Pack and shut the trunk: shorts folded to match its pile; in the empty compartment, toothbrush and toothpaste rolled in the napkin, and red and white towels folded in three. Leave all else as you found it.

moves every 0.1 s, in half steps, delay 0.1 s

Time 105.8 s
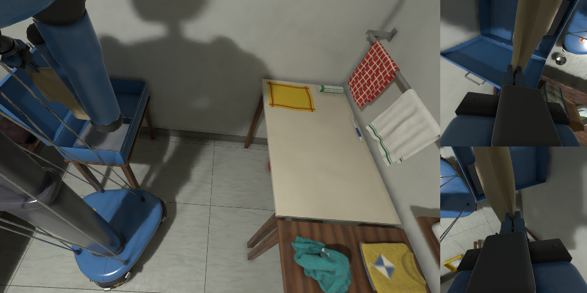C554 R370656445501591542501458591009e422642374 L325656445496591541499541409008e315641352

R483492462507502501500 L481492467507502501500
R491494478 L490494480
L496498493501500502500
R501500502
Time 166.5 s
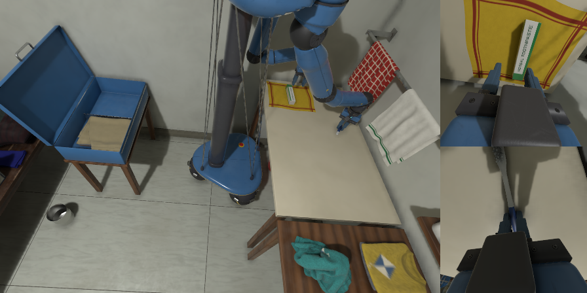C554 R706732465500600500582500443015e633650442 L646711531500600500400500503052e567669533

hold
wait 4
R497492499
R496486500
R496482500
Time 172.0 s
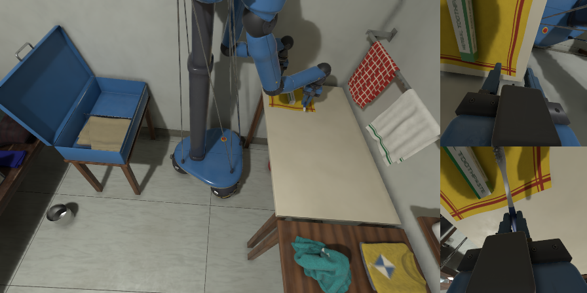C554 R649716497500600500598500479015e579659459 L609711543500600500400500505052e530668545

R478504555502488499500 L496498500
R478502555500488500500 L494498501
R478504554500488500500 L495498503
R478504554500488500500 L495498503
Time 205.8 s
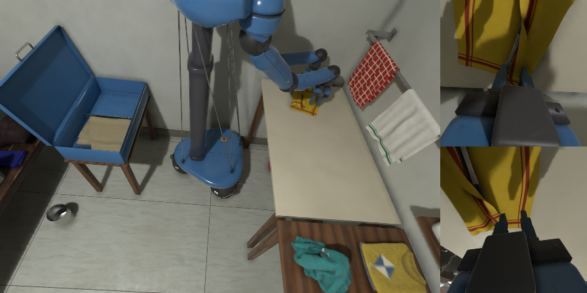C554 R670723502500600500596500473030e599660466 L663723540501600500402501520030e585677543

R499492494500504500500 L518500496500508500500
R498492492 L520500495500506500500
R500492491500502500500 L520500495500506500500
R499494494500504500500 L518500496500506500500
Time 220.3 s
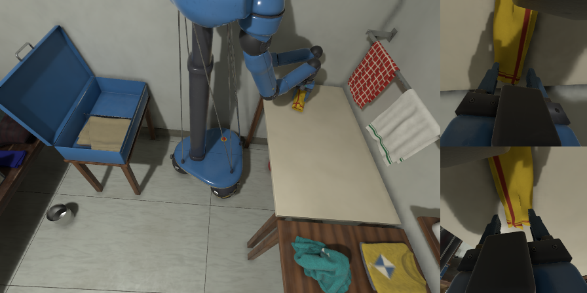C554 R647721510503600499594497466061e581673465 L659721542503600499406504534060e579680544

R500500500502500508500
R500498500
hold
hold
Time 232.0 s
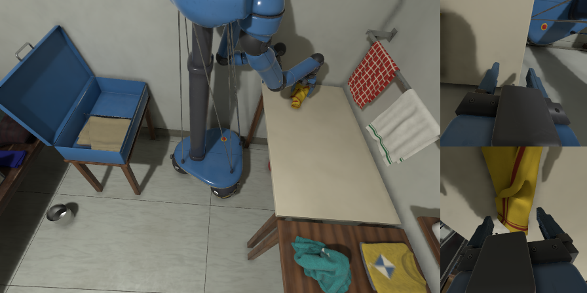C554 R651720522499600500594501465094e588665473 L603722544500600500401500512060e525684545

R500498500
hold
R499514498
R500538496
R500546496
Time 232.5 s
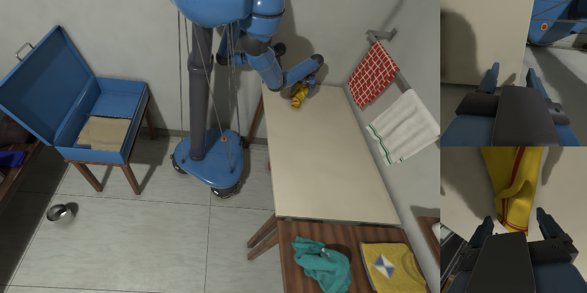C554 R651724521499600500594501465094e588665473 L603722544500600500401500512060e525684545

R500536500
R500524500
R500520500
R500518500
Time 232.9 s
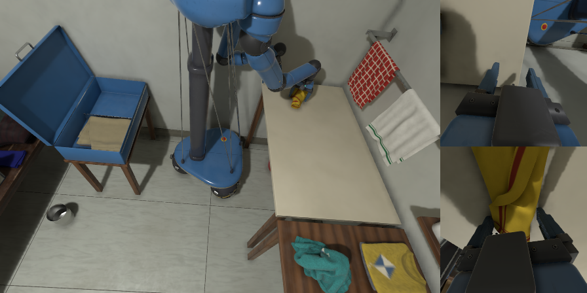C554 R651730521499600500594501465094e588665473 L603722544500600500401500512060e525684545

hold
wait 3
R500500500500500500493
R502500499
hold
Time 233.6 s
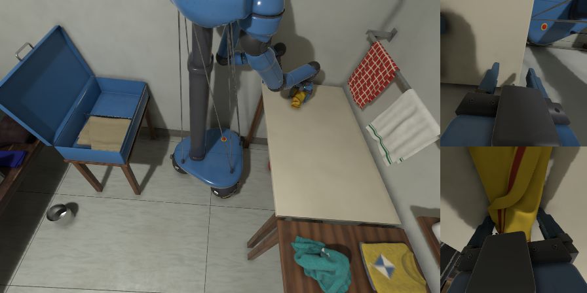C554 R651732521500600500594501465094e588665473 L603722544500600500401500512060e525684545

R502498499
R502498499500500500493
R502500499
R502500499500500500493
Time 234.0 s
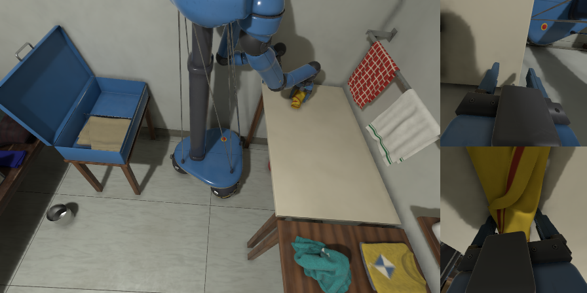C554 R651732521499600500594501465082e588665473 L603722544500600500401500512060e525684545

hold
R500500500499500498493
hold
R498500501500500500493
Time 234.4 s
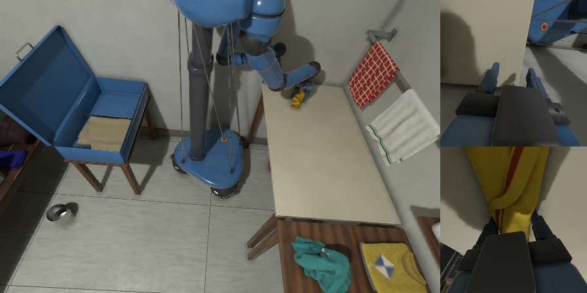C554 R652732521500600500594500465068e588665473 L603722544500600500401500512060e525684545

hold
R499498498500500500493
hold
R500500500500500500493
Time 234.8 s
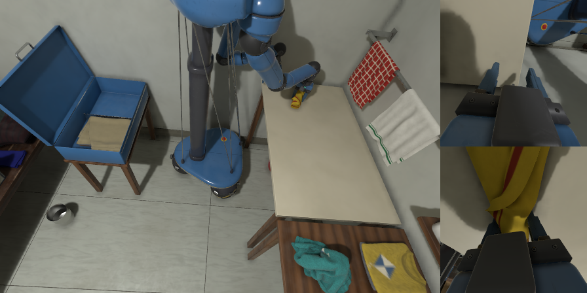C554 R651731521500600500594500465055e588665473 L603722544500600500401500512060e525684545

hold
R498500501500500500493
hold
hold
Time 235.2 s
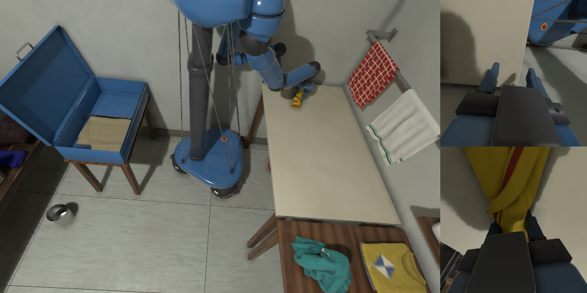C554 R651731521500600500594500465047e588665473 L603722544500600500401500512060e525684545

R499500498
R499500498500500500493
R500500500
hold
hold
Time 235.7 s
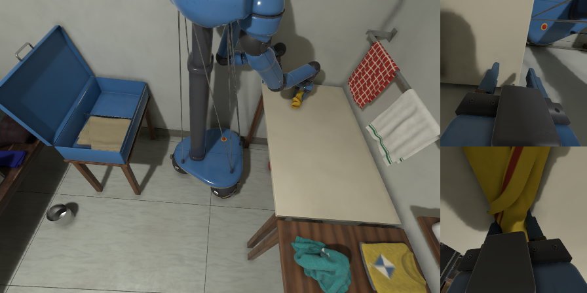C554 R651731521500600500594500465047e588665473 L603722544500600500401500512060e525684545

hold
R499490498
R500480496
R500476496
R500476496
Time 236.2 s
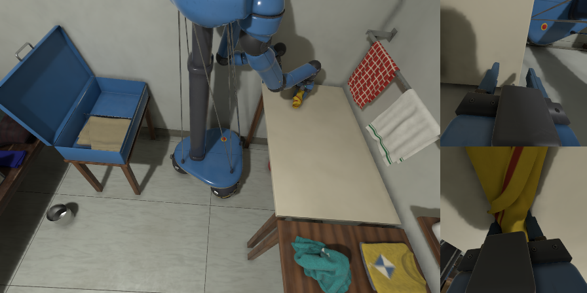C554 R651728520500600500594500465046e587666472 L603722544500600500401500512060e525684545

R501474497
R504474494500498500500
R513468473498494492500
R524460450496490482500
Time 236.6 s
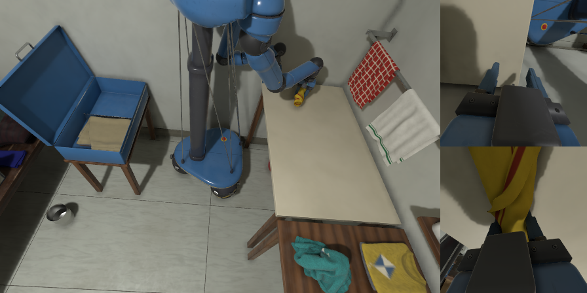C554 R652723519501600500594499467046e587666472 L603722544500600500401500512060e525684545

R528458439494490479500
R530458440494488479500
R530458440493488477500
R530458443493490477500
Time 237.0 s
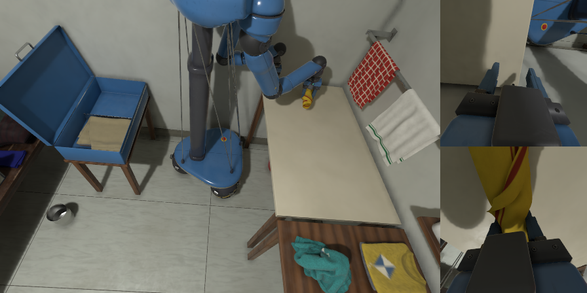C554 R659714506518598496595482476046e583671465 L603722543500600500401500512060e525684545

R530460449494490474500
R530462456496492470500
R528462457498492470500
R528462457498492470500
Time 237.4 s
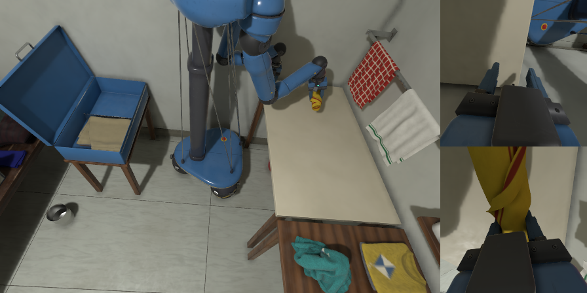C554 R666704493540591495590459484047e577677458 L603722544500600500401500512060e525684545

R526462458496492469500
R526462458496492469500
R529462459498494470500
R527462460498494470500
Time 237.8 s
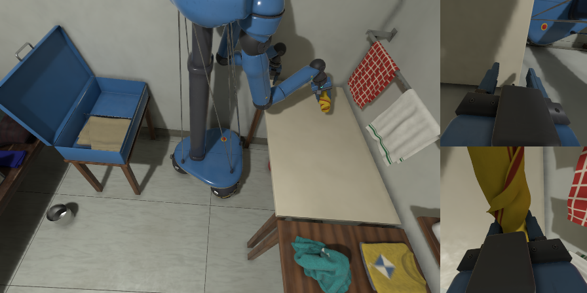C554 R672696484561579496579439490047e571680452 L603722544500600500401500512060e525684545

R526460458497492468500
R526460458497492468500
R526460458497492468500
R524460459497492468500
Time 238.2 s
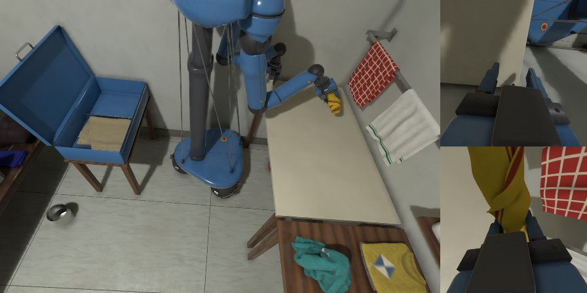C554 R678687474578562499562422496047e565683447 L603722544500600500401500512060e525684545

R524458459498492470500
R524458459498492470500
R524458459499494467500
R522462462498494470500
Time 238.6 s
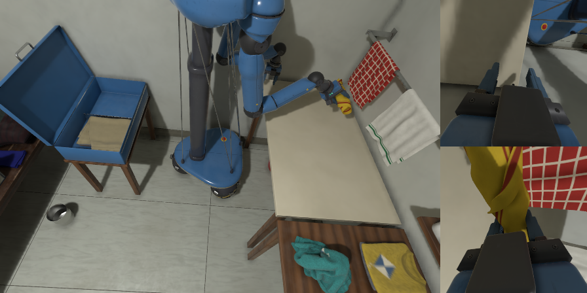C554 R684678465591542503542409501047e559684442 L603722544500600500401500512060e525684545

R512476479498496483500
R503492492
R500498500501500497500
hold
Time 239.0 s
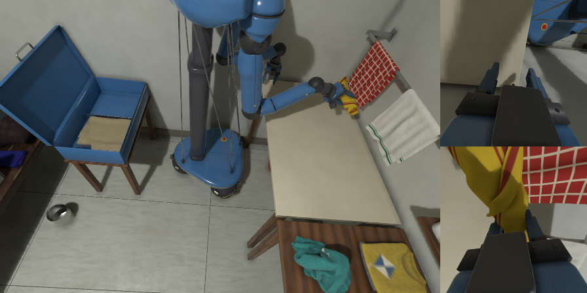C554 R685675462594535505535406502047e558685441 L603722543500600500401500512060e525684545

hold
hold
hold
hold
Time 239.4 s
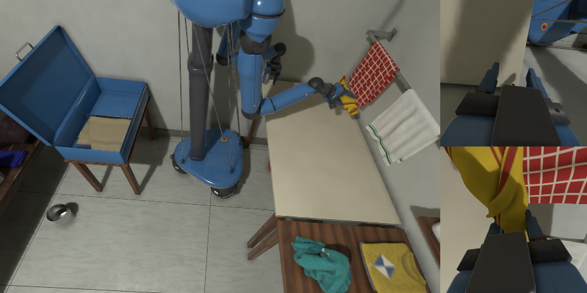C554 R685675462594534505534406502047e558685441 L603722544500600500401500512060e525684545

hold
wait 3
L521484492496504488520
L540468487495506476500
L547462486495508471500
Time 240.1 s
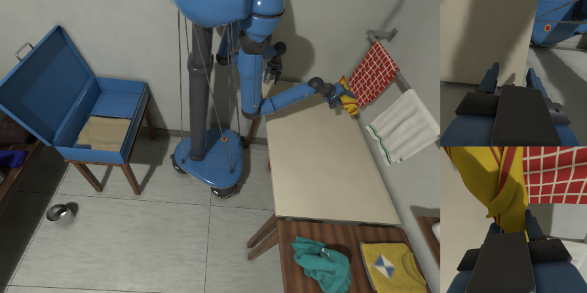C554 R685675462594534505534406502047e558685441 L607719542509600498401509514060e526684545

L547462488496508469500
L547462488496506469500
L546462484495508471500
L544462480493510472500
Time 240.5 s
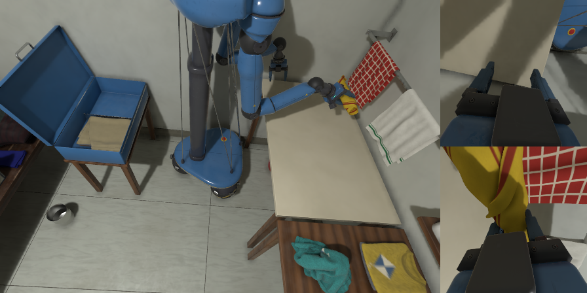C554 R685675462594534505534406502047e558685441 L616711539529596494406529519080e525684546

L538462479491510473500
L536462478489510474500
L536462478489510474500
L535460476489510474500
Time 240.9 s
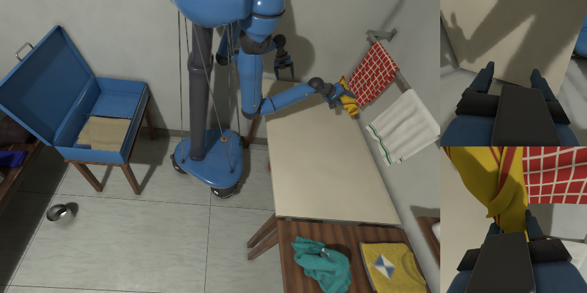C554 R685675462594534505534406502047e558685441 L625703534547587485416549523080e525684545

L535460476489512474500
L535462476491512473500
L535462476492510475500
L535460476490510476500
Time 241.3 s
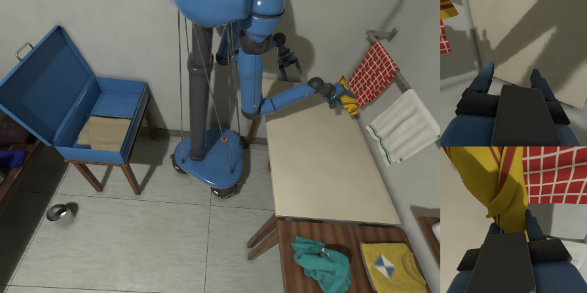C554 R685675462594534505534406502047e558685441 L634693528562573473431568526080e526684545

L533458477489512474500
L533460477489512474500
L533460477489510474500
L533458477489510474500
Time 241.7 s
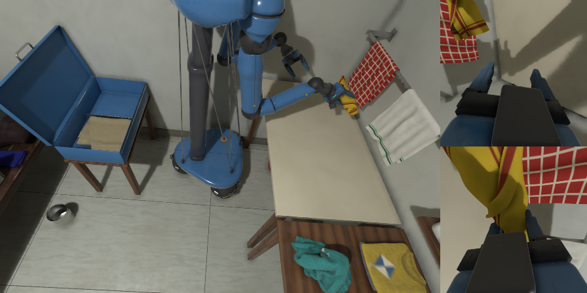C554 R685675462594534505534406502047e558685441 L642684523572557462448582525080e527685545

L530460479490510476500
L519476488495506485500
hold
hold
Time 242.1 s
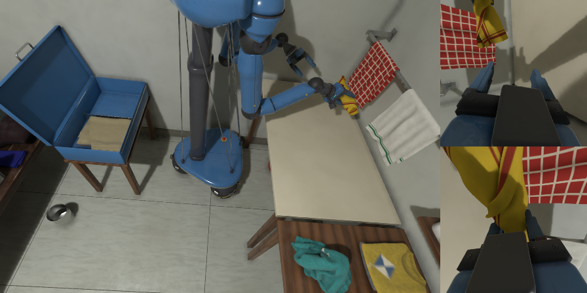C554 R685675462594534505534406502047e558685441 L646679520576547456459588524080e529685545

hold
R496516500500500513500 L509510496501496511490
R491532500500502527500 L518520491502494521500
R490538498500502531500 L523522488503492523500
R491538500501502533500 L522522491503490523500
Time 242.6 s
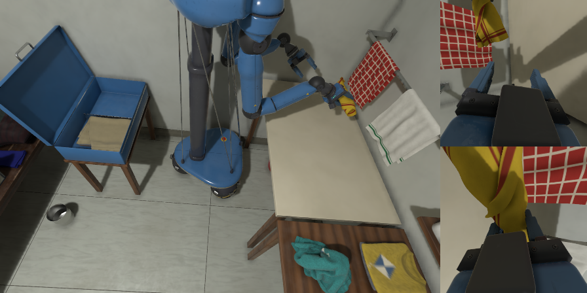C554 R684680462589546504546411502047e561684442 L649681519573555459450584523080e537686545

R490536498501502533500 L521520492501492524500
R488536499500502531500 L521520492501492524500
R487536497500502531500 L520520490503492523500
R490536498500502531500 L520522490503492523500
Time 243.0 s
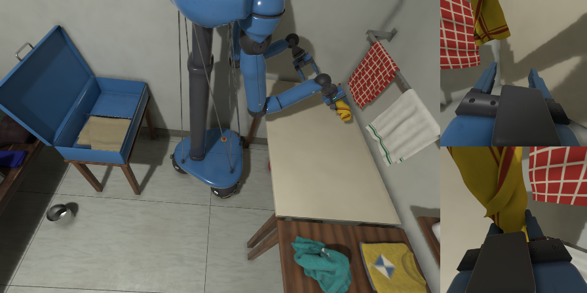C554 R682688462577564503564423501047e566683443 L653686517565566464436574520070e546686545

R490536498500502531500 L521522492504492525500
R487536497500502531500 L520520490504492525500
R486534498500502531500 L518518491501492524500
R487532500500502531500 L518520491501492524500
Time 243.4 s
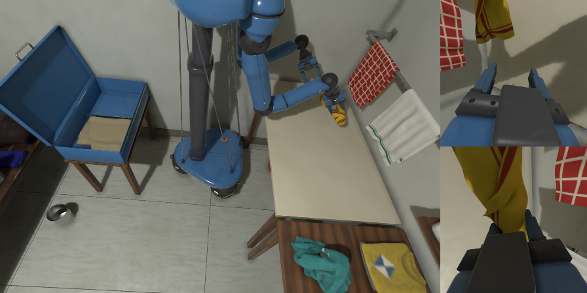C554 R680696462559581502581441500047e573680444 L658691515554578469422560517070e558685543

R487532500501502533500 L518520491503492523500
R487532500501502533500 L518520491503492523500
R486532498500502531500 L518520491503492523500
R486532498500502531500 L520518490503492523500
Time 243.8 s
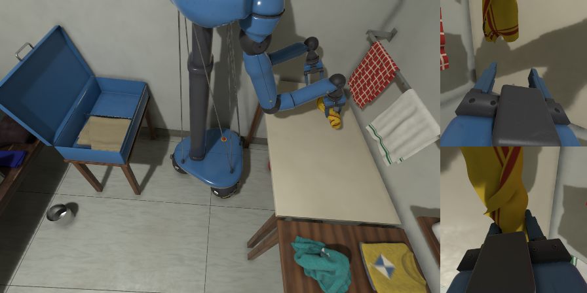C554 R677704461535594501594465498047e583676446 L663696513539588474410543512070e572682540

R484532499500502531500 L517518489503492523500
R481530498498504532500 L515516490503492523500
R486528498500502531493 L517516489503492523500
R487528500501502529500 L518516491502492521500
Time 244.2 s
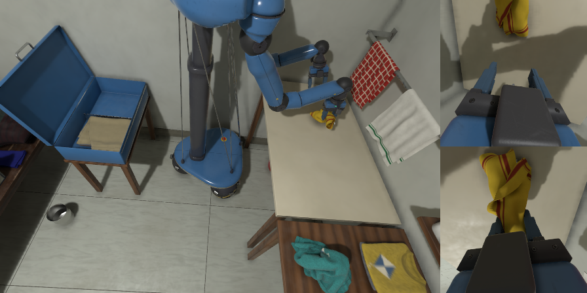C554 R674711461514599500599486497042e589672446 L666700511525594477404527507070e581679538

R493516499500502518493 L511510495500494513500
hold
R498498501
hold
